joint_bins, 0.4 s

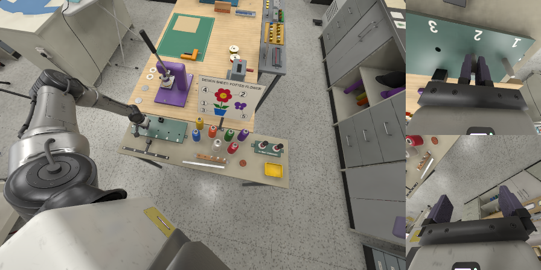R joints 132 71 -113 123 -69 98 -129, 384 -347 603, 0 0 -100, 0 -100 0, 94. L joints 52 74 -120 82 83 -23 45, 259 581 62, 0 0 -100, -46 89 0, 12. Torso joints 670. Base. Head 39 69. Camera 203 35 895, 28 23 -93, 63 -77 0

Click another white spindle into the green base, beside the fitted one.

128 128 128 128 128 128 128 255 126 126 128 126 128 130 128 0 128 128 128 128 128 128
